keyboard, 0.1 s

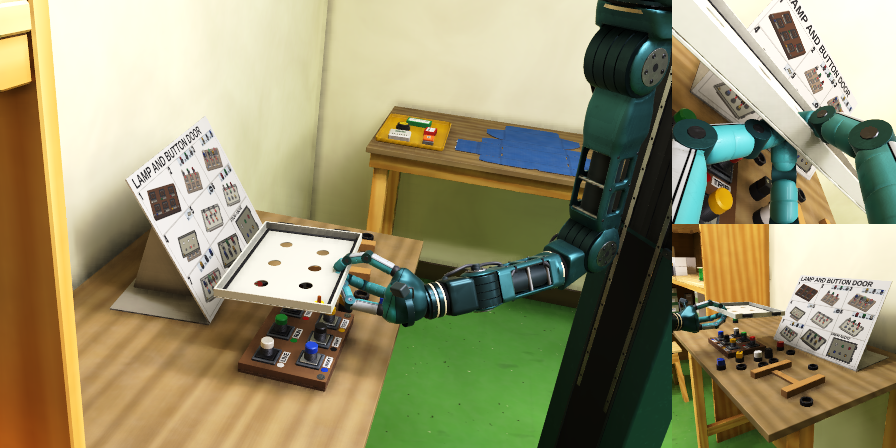R 56 553 1006, -93 -11 35, 37 -39 85, 0, tips 0 -6 146, 10 6 149, -5 3 146. Base. Camera 696, 4 42 91, 100 -9 0

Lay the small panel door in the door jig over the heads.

> d6 f2 s8 z14
